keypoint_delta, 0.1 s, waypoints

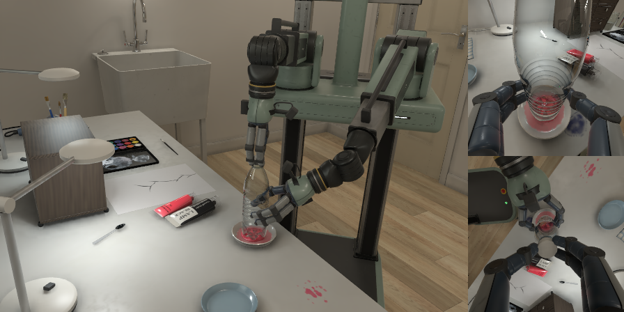R 68 401 939, 0 100 0, -29 0 -96, 20, tips 0 -19 145, 12 18 146, -12 19 146. L 71 544 938, -87 50 -3, -3 0 100, 55, tips 0 37 145, 12 -35 146, -12 -35 146. Camera 623, 1 39 92, 100 -2 0

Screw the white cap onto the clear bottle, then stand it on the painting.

R502502500504500482496500518t500527487i500480492m500478492 L500499499501501488499502515t500480496i500516497m500516497
